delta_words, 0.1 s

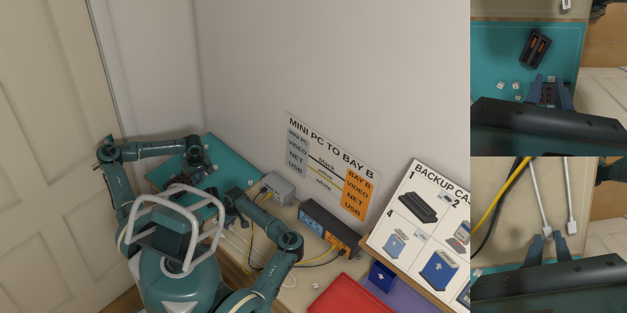R -69 1668 1139, -13 99 11, -68 0 -73, 22. L -191 1581 1289, -1 100 0, -86 0 -51, 23. Base. Camera 2500, -2 75 67, 100 3 0

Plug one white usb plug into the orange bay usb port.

R down 15 tipaway 0 L right 0 B500500500
